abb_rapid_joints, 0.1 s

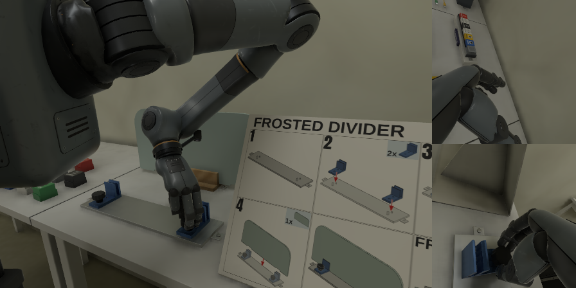R joints 76 81 -113 131 -88 82 34, 214 -258 45, 0 0 -100, -89 -45 0, 28, tips 9 26 123, 26 69 125, 6 71 125, -13 41 58. L joints 34 70 -7 129 -122 75 -45, 538 125 374, 54 -75 -38, -63 -66 40, 96, tips 17 13 122, 29 -106 123, 6 -107 125, -18 -107 121. Torso joints 671. Base. Camera -323 -357 363, 96 5 -28, 4 -100 -5
T_ROB_R: MoveAbsJ [76.0,80.5,-112.5,130.6,-88.0,81.8,34.0], vmax, fine, tool0;
T_ROB_R: g_MoveTo 27.7;
T_ROB_R: Set_thumb [8.9,26.0,123.0];
T_ROB_R: Set_index [25.5,69.2,124.7];
T_ROB_R: Set_middle [5.6,71.2,125.0];
T_ROB_R: Set_ring [-13.4,41.1,57.8];
T_ROB_L: MoveAbsJ [34.2,69.8,-7.4,129.1,-121.8,74.7,-44.7], vmax, fine, tool0;
T_ROB_L: g_MoveTo 96.0;
T_ROB_L: Set_thumb [16.8,12.6,122.0];
T_ROB_L: Set_index [29.1,-106.0,123.5];
T_ROB_L: Set_middle [5.6,-106.9,124.6];
T_ROB_L: Set_ring [-18.0,-107.0,121.0];
Set_torso [671.2];
Set_base [0.0,0.0,0.0];

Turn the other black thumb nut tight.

T_ROB_R: MoveAbsJ [76.1,80.5,-112.4,130.7,-87.8,81.7,34.0], vmax, fine, tool0;
T_ROB_R: g_MoveTo 32.8;
T_ROB_R: Set_thumb [10.0,21.0,123.0];
T_ROB_R: Set_index [25.5,72.1,124.7];
T_ROB_R: Set_middle [5.6,75.3,125.0];
T_ROB_R: Set_ring [-13.4,41.0,58.9];
T_ROB_L: MoveAbsJ [34.1,69.8,-7.3,129.1,-121.8,74.7,-44.8], vmax, fine, tool0;
